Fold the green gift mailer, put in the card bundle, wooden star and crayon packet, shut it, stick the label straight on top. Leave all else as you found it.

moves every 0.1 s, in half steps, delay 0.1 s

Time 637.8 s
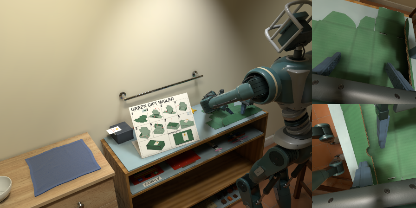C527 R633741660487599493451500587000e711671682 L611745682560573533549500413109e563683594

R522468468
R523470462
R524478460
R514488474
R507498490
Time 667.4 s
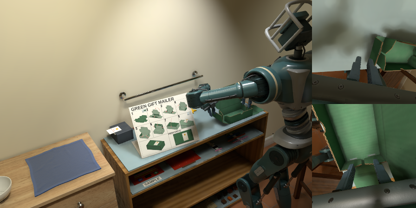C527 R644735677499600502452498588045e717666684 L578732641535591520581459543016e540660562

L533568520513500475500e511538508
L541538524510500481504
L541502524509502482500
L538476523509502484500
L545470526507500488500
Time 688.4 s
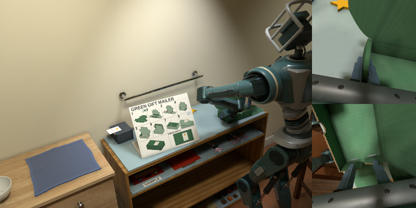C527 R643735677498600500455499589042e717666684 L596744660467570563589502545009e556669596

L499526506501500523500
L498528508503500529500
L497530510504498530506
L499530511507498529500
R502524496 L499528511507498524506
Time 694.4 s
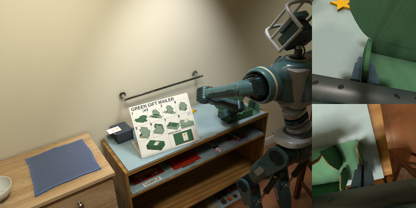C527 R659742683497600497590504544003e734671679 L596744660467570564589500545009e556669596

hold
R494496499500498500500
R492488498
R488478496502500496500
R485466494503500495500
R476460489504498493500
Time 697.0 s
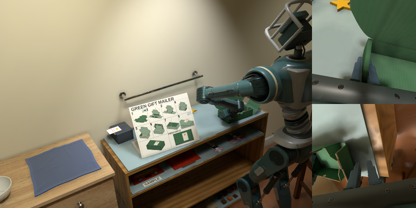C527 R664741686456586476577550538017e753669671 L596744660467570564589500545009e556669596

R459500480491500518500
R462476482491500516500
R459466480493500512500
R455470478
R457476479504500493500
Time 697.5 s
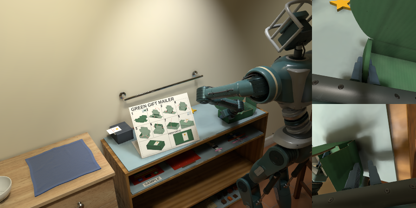C527 R653737680446579471571561535020e750672672 L596744660468570564589500545009e556669596

R462480482511500479500
R473488488519500465500
R483496493524500456500
R484500491527498451500
R482500491525498450500
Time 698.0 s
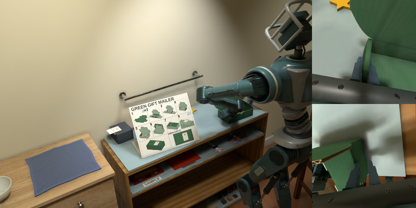C527 R649734679475596486586529542017e736670679 L596744660468570564589500545009e556669596

R483506489524498456500e406492522
R485514490520498463500
R487522491513498471500
R490528490507498483500
R493520492491498513500
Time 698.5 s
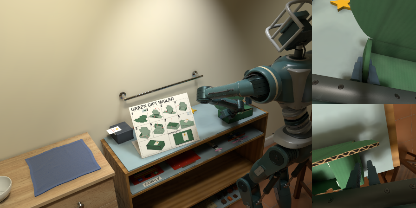C527 R648734678507600503589493544017e718668683 L596744660467570563589500545009e556669596

R497506494473498547508
R498504495460498570500
R498502495457500575507
R489504494469502558500
R475506491483502532500
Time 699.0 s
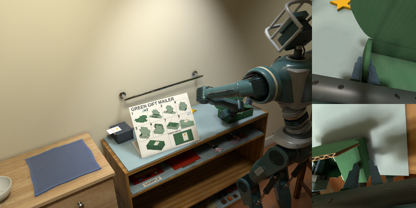C527 R647733677461590479580544540027e739670678 L596744660468570564589500545009e556669596

R473510488504498493500
R482514491520498459500e426492528
R491520495531500442500e396488533
R496526500535502444505e392492524
R493532505544504465500
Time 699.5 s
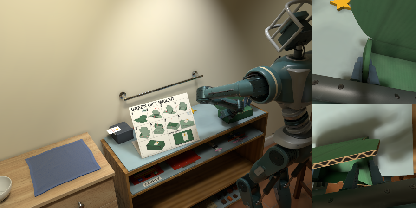C527 R643736675486599493588516544029e724671681 L596744660468570564589500545009e556669596

R491532513555504491500
R491524518557502512500
R490518519554500522500
R490516519551500527500
R491512520550500529500
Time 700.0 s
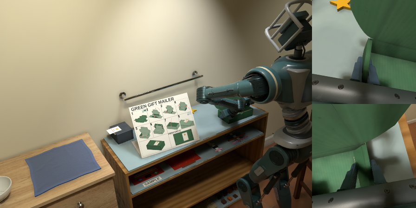C527 R640742679480590540589500545033e720676680 L596744660468570564589500545009e556669596

R490510519548500526500
R491510518542500523490e502528483
R497506514526500514500
R505502512510498507477
R507500508501498503500
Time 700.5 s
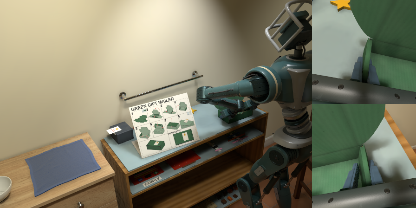C527 R640743682468570563589501545021e723681676 L596744660467570563589500546009e556669596

R509500509500500500490
R503500506497500501493
R502500505496500503494
R500498504496500507494
R498498504496500507495
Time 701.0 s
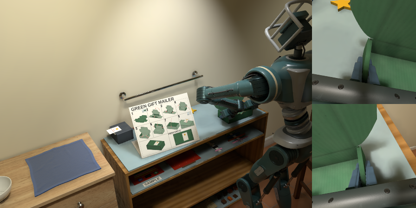C527 R641743683466571562589503545010e725680676 L596744660467570563589500546009e556669596

R498500504499500502495
R498500504503498495495
hold
R499502502
hold
hold
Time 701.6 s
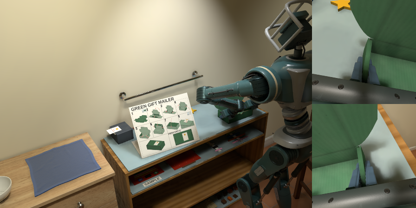C527 R641743683468570563589501545009e724681676 L596744660467570563589500546009e556669596

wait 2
R499508502501500498506
R499516502502500496500
R500524500504500493500
R502532501507500488500
R502534501510500485500e469514495
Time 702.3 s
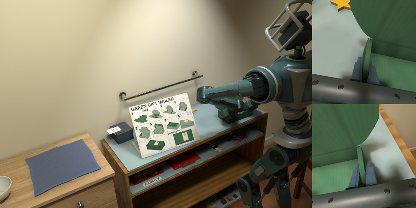C527 R641744683469570565589498545010e723682676 L596744660467570563589500546009e556669596

R501534503514500483506
R501532503517502486500
R500532504517502489506
hold
R500530504514504496500
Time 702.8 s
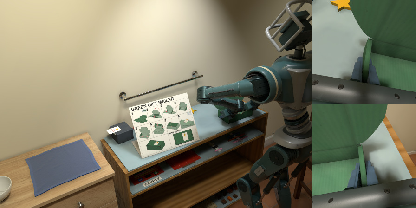C527 R641744683472569567588489547013e720681676 L596744660467570563589500546009e556669596

R501522503504506505500
R500512500494506511515
R500510500494504511500
R501506503
hold
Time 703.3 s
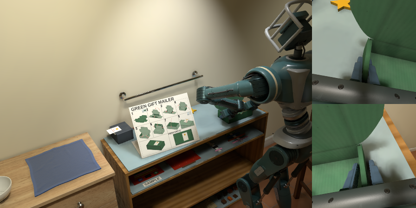C527 R641744683470571564589496546028e723681676 L596744660467570563589500546009e556669596

R503504499503502499500
R511480483491502500500
R519450465478502499500e520472513
R524426456463502489503e518450526
R523426453452500479500e506446526
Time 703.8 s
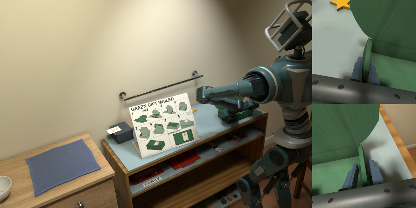C527 R644737678471577557589500545029e726676679 L596744660468570564589500545009e556669596

R515450467465500481500
R508480486
hold
hold
hold
hold
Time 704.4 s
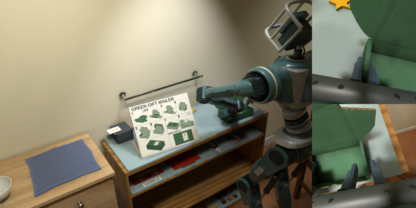C527 R647729672479589541589500545031e726671681 L596744660468570564590500544009e556669596

R503486499482476483509
R504466497465450468500
R503448499459436462500
R500444496461432463500
R493432496471426469500
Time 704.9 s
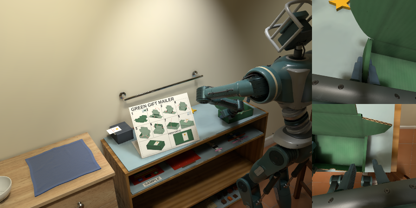C527 R647720672492599510564497577040e724660685 L596744660468570564590500544009e556669596

R484420496480420478500
R473410499491418488500
R462408502496416495500
R448414513499416497500e447450506
R434424526498418499500e432454500
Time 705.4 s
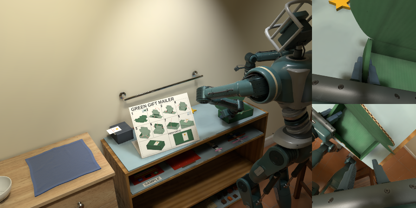C527 R639697672500600499496501600040e712648688 L596744660468570564590500544009e556669596

R419444545500428500500e428460495
R413470556500444500490e424478489
R441518541500468500500e448502490
R476560519500486500482e482526495
R500578504502498501500
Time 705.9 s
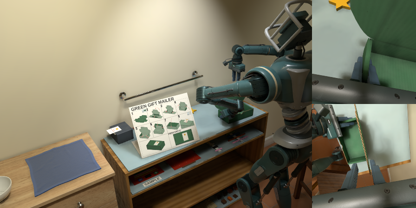C527 R624692682501600498456502590026e698643687 L596744660469570564590500544009e556669596

R501568503502500501479
R500544500
hold
hold
R498504504501500503500
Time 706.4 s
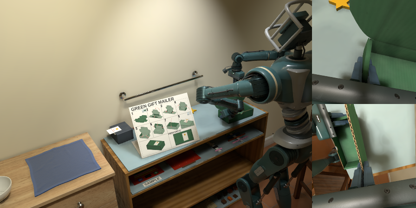C527 R624703682501600499456501590003e698649686 L596744660468570564590500544009e556669596

R490506519511500506500
R480510537519500510500
R476518549528500515500
R473526554533500518500
R474536552535500519500
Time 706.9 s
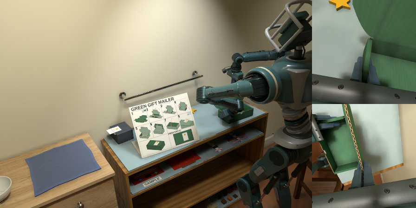C527 R620705690492598517457481588003e699649686 L596744660468570564590500545009e556669596

R476546549535500519500
R479552543535500519500
R484554534533498518500
R489548524533498518500
R493538512532498517500
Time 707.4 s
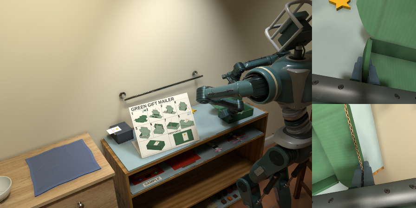C527 R615713700478587545462450578003e700653686 L596744660468571563589500545009e556669596

R497524505521500511500e504514497
R501510498 L497512501505498503500
R509486482
R518464467496498498500
R523458453495498497500
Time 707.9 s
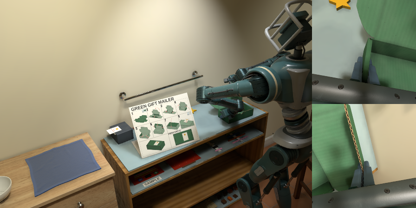C527 R616713699473578556465438570003e701656686 L596744660468571563589500545009e556669596

R526462448494500499500
R527472446494500499500
R527480451496498500528 L499512502504498502519
R517492468 L498508504504500500500
R508496486498500499537 L499504506505502498500
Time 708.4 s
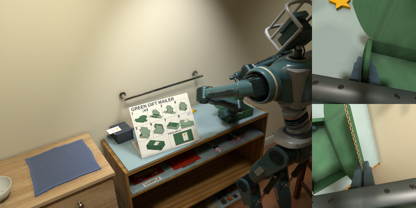C527 R622705686473580553464440572012e705652687 L597744660469571564590499544020e556669596

R508476486496500498500e499482502 L497500505506502501500
R512452474495500497500e498466504 L496498503
R517438468493500496500 L497494496
R517442468493500496500 L502484488500498500500
R510464481 L511464476491500495500e487470500
